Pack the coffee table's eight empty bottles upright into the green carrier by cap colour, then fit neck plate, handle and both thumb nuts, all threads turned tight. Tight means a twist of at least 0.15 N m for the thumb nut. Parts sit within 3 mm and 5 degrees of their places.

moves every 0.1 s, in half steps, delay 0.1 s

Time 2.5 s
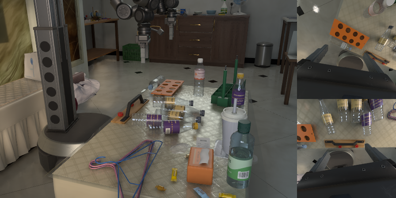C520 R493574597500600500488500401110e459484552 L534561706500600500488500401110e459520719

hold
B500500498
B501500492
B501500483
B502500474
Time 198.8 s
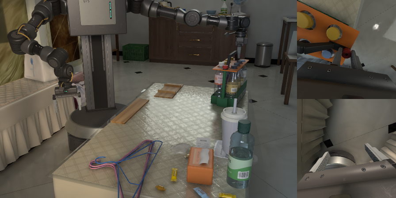C520 R390640592500600500404500471110e335550604 L641591691500600501541499591026e567529699

L499500499499600501500
L499500499499600501500
L499500499500600500500
L499500499500600500500
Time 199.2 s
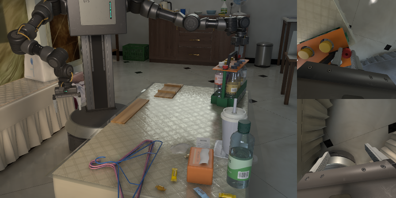C520 R390640592500600500404500471110e335550604 L641591691500600501595499532026e565538702

L499500499500602503500
L499500499500598503500
L499500499500600500500
L499500499500600500500
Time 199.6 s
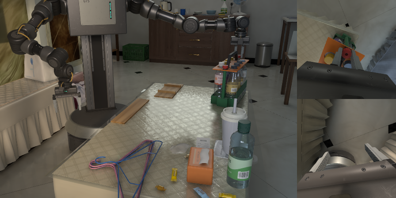C520 R390640592500600500404500471110e335550604 L641591691500600501594500467026e565541704

L499500499499598501500
L499500499499598501500
L499500499500592500500
L499500499500558500500
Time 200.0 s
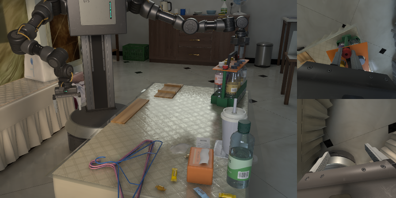C520 R390640592500600500404500471110e335550604 L641591691500600500548500412026e565542707

L499500499501522501500
hold
hold
L499500499500498500512
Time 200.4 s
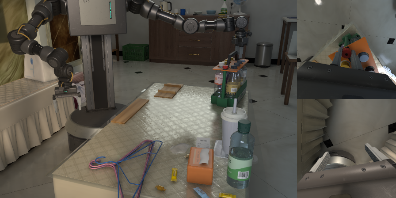C520 R390640592500600500404500471110e335550604 L641591691500600501531500405026e565542708

hold
hold
hold
L500498500500496500500
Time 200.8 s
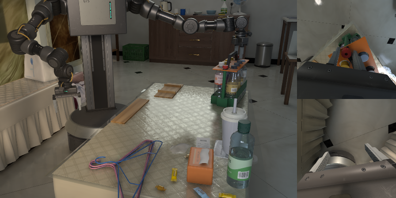C520 R390640592500600500404500471110e335550604 L640591691500600501531501405038e565542707

L503498500500484500500
L504500498500464500500
L501500499500434500500
L500500500500406500500
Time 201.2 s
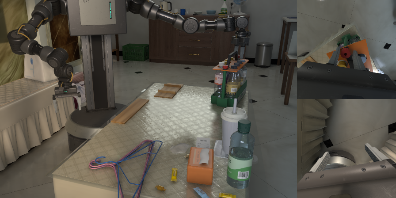C520 R390640592500600500404500471110e335550604 L641591691500600501556501417038e565541706

L500500500500394500500
L500500500500392500500e499494492
L500498500501390499500
L500498500501392499500
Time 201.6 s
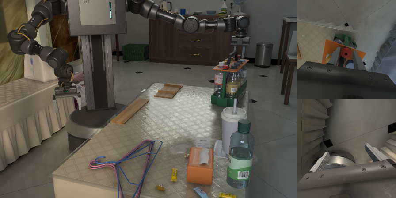C520 R390640592500600500404500471110e335550604 L641591691500600500596500472038e565540705

L500500500500392500500
L500500500500390500500
L500498500501390499500
L500498500501392499500e505470486
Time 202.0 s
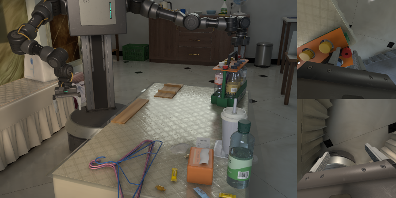C520 R390640592500600500404500471110e335550604 L641591691500600500586500551038e566535701

L500498500500394500500
L500500500500392500500
L500498500501392499500
L500498500501400499500
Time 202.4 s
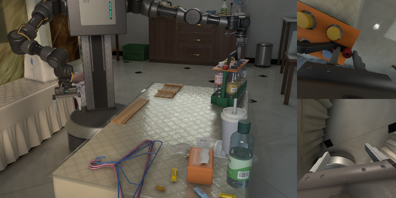C520 R390640592500600500404500471110e335550604 L641591691500600500524500597038e567527699

L500500500500434500500
hold
L500500500
hold
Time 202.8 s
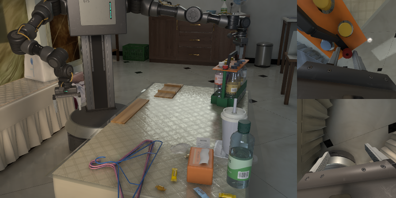C520 R390640592500600500404500471110e335550604 L641591691500600500485500599038e568524699

L500500500500500500483
hold
hold
hold
hold
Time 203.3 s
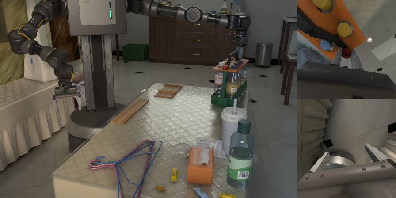C520 R390640592500600500404500471110e335550604 L641591691500600500485500599027e568524699

hold
L499498499500524500494
L499498499500562500500e497516500
L499498499500590500500
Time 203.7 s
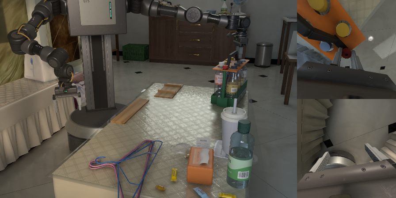C520 R390640592500600500404500471110e335550604 L641591691500600500497500600027e568525699

L499498499500600500500
L499498499500602500500
L499498499500602500500e495532509
L499498499500600500500
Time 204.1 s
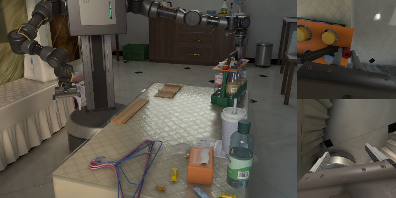C520 R390640592500600500404500471110e335550604 L641591691500600500571500571027e567532700

L499498499500600500500
L499498499501602501500
L499498499501600501500
L499498499499600501500
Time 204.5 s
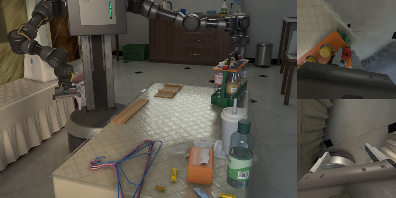C520 R390640592500600500404500471110e335550604 L641591691500600501600500504027e565538702

L499498499499600501500
L499498499499600501500
L499498499499600501500
L499498499500600500500
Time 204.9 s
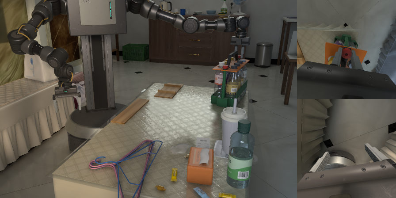C520 R390640592500600500404500471110e335550604 L641591691500600500576500435027e565541705

L499498499501600501500
L499498499501576501500
L497498500500538500500
hold
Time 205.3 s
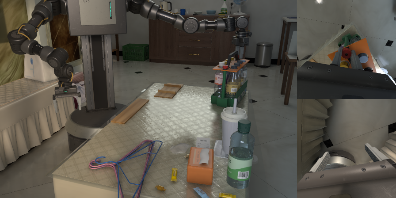C520 R390640592500600500404500471110e335550604 L641591691500600500532500405027e565542707

L499498499
hold
hold
L499498499500498500512
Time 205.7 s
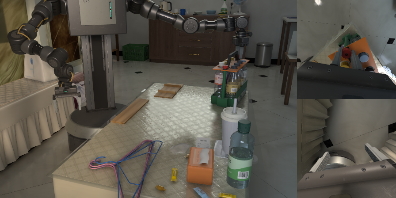C520 R390640592500600500404500471110e335550604 L641591691500600500531500405027e565542707

hold
hold
hold
L500500500500490500500
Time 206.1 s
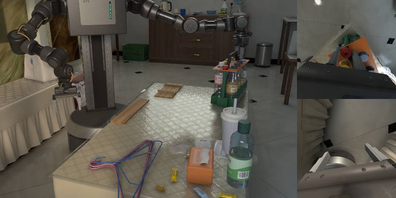C520 R390640592500600500404500471110e335550604 L641591691500600500531500405039e565542707

L503500497500476500500
L503500497500450500500
L503500500500418500500
L501500501500396500500
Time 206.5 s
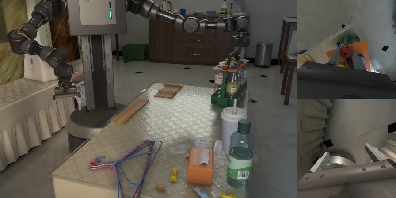C520 R390640592500600500404500471110e335550604 L641591690500600500563500422039e565540705

L500500500500390500500e501492490
L500498500500392500500
L500500500500394500500
L500498500501390499500
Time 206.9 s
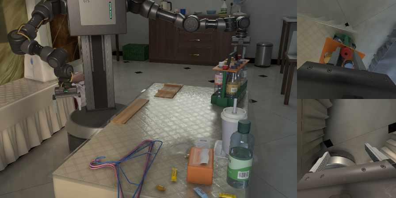C520 R390640592500600500404500471110e335550604 L642591690500600500598500482039e566538704

L500498500501392499500
L500498500500390500500e506468487
L500500500500392500500
L500500500501392499500
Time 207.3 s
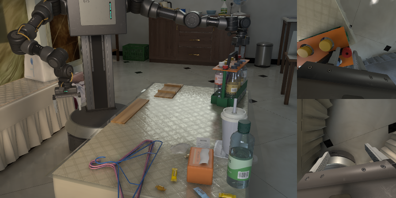C520 R390640592500600500404500471110e335550604 L642591690500600500574500567039e567530700

L500498500501392499500
L500498500500390500500e501488499
L500498500500390500500
L500500500500416500500
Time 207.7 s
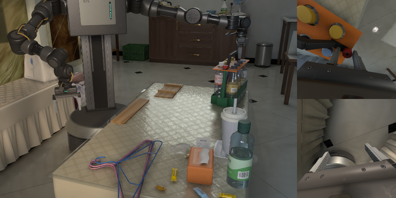C520 R390640592500600500404500471110e335550604 L642591690500600500503500600039e568526699

L500500500500460500500
L500500500500490500500
hold
hold
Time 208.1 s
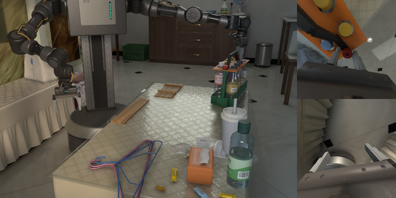C520 R390640592500600500404500471110e335550604 L642591690500600500485500599039e568525699

L497500500500500500483
hold
L500498500
hold
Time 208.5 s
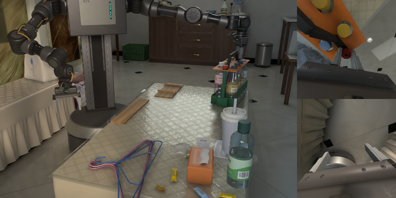C520 R390640592500600500404500471110e335550604 L641591691500600500485500599026e568525699

L500498497500508500500
L500498497500542500495
L499498499500578500500e496522502
L499498499500598500500
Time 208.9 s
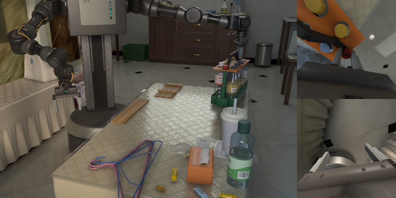C520 R390640592500600500404500471110e335550604 L642591691500600500505500600026e568525699

L499498499500602500500
L499498499500600500500
L499498499500602500500e494538513
L497498497500602500500
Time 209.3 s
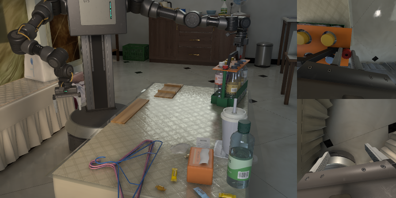C520 R390640592500600500404500471110e335550604 L642591691500600500570500571026e567531700

L497498497500602500500
L498498496501600501500
L498500496501602501500
L497500497499602501500
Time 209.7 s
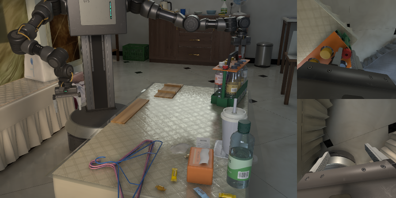C520 R390640592500600500404500471110e335550604 L642591691500600501600500495026e566538704

L497500497499602501500
L497498497499602501500
L497498497500600503500
L497498497500600503500
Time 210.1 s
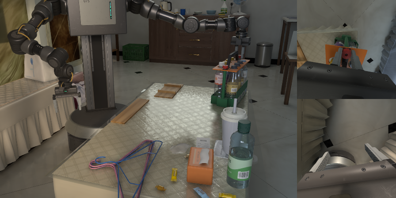C520 R390640592500600500404500471110e335550604 L642591691500600500577500436026e565540706

L497498497501596501500
L496498499500560500500e509488511
hold
hold
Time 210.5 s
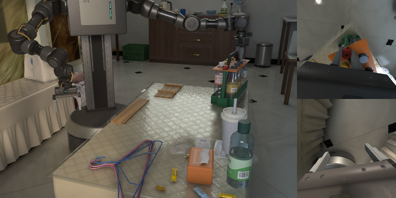C520 R390640592500600500404500471110e335550604 L642591691501600500533500405026e566538709

hold
L498498496501500501513
hold
hold
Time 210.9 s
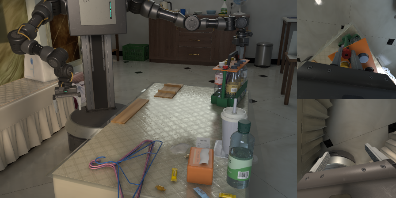C520 R390640592500600500404500471110e335550604 L642591691500600501532501405032e567537709

L499498499499500501500
L500498503500498500500
L501500501500484500500
L501502499500466500500
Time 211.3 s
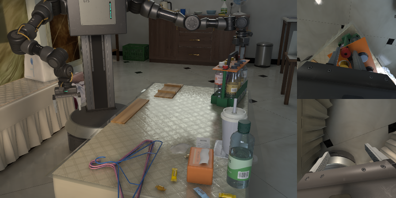C520 R390640592500600500404500471110e335550604 L642591690500600501534501406039e567537709

L500500497500434500500
L500498500500408500500
L500500500500394500500
L500500500501390499500
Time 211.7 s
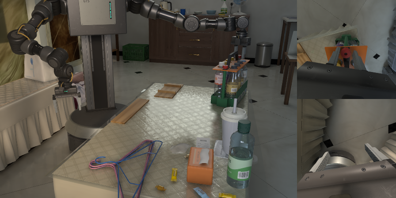C520 R390640592500600500404500471110e335550604 L642591690500600500577500437039e566539707

L500500500501392499500
L500498500501394499500
L500498500500392500500
L500500500500392500500
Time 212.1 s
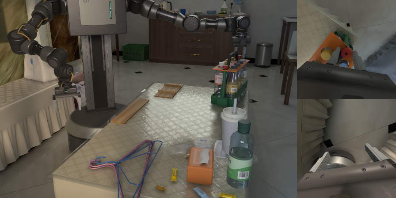C520 R390640592500600500404500471110e335550604 L642591690500600500598500522039e566536702

L500500500501392499500
L500498500501390499500e505470486
L500498500500392500500
L499500501500392500500
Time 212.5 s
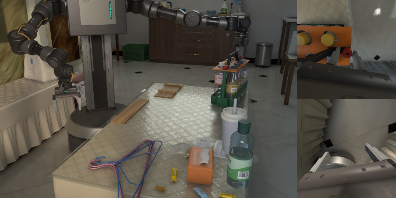C520 R390640592500600500404500471110e335550604 L642591690500600500560500580039e567531700

L499500501500390500500e503482497
L500500500500400500500e500500500
L500500500500436500500
L500500500500476500500
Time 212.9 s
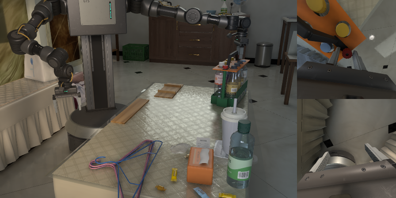C520 R390640592500600500404500471110e335550604 L642591690500600500490500599039e568527699

hold
hold
hold
L500500500500500500482
hold
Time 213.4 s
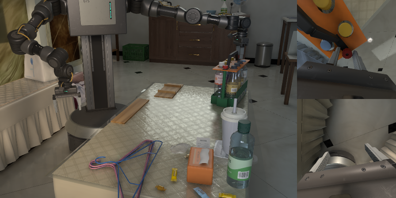C520 R390640592500600500404500471110e335550604 L642591690500600500485500599038e568526699

hold
L499498499
hold
hold
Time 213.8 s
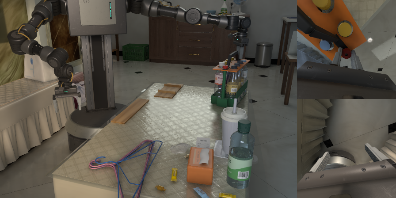C520 R390640592500600500404500471110e335550604 L642591690500600500485500599027e568526699

L499498499500522500500
L499498499500562500500
L499498499500590500500e495530506
L499498499500600500500
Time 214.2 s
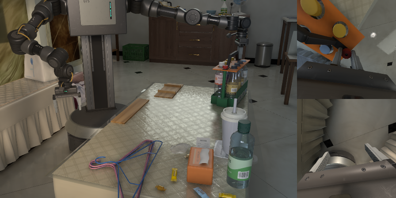C520 R390640592500600500404500471110e335550604 L642591690500600500514500599027e568528699

L499498499500602500500
L499498499500602500500
L499498499500602500500
L499498499500600500500
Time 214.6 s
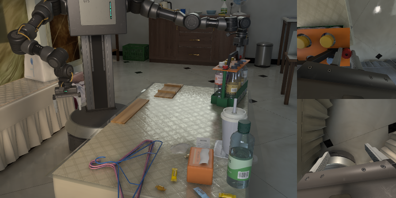C520 R390640592500600500404500471110e335550604 L642591690500600500583500556027e566536702

L499498499500600500500
L499498499500600500500
L499498499500600500500
L499498499500600500500
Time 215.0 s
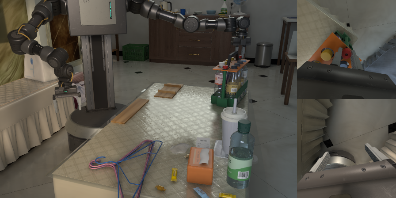C520 R390640592500600500404500471110e335550604 L642591690500600500599500485027e565539705

L499498499500600500500
L499498499500600500500e508488518
L499498499501600501500
L499498499501598501500
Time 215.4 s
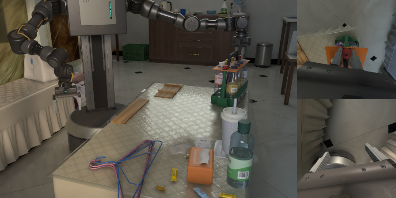C520 R390640592500600500404500471110e335550604 L642592690500600501563500422027e567537708

L499498499500576500500
L497498497499538501500
hold
hold
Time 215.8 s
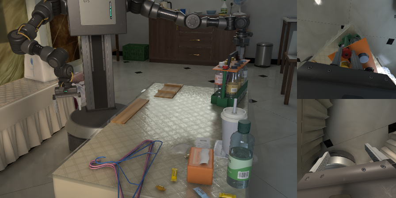C520 R390640592500600500404500471110e335550604 L642592690500600500531500405027e568535710

L499498499500498500512
hold
hold
hold
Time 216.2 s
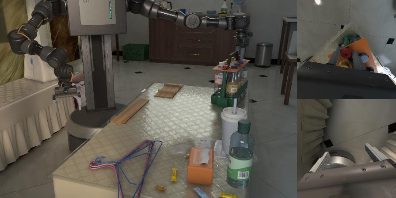C520 R390640592500600500404500471110e335550604 L642591690500600500532500405039e568535709

L500498500500496500500
L501500499500484500500
L501500499500466500500
L501500499500434500500
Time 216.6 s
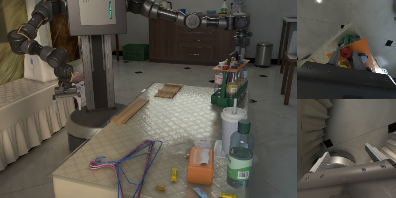C520 R390640592500600500404500471110e335550604 L642591690500600500543500410039e568535709

L501500499500406500500
L500500500500392500500
L500500500500392500500
L500500500501392499500
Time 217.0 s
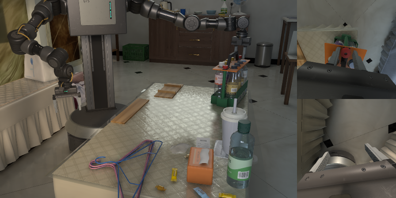C520 R390640592500600500404500471110e335550604 L642591690500600500589500454039e566538707

L500500500501392499500
L500498500500392500500
L500498500500392500500e503480487
L500498500501392499500
